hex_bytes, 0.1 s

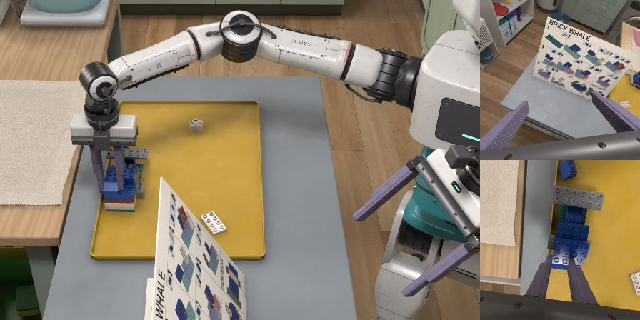R -269 1111 1309, 0 100 0, 100 0 -3, 30. L 228 861 859, -64 76 -7, -45 -30 84, 128. Base. Camera 1185, 0 62 78, 100 -1 0

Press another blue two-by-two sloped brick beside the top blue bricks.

80080180080C807802A54800800800800800800000800800800
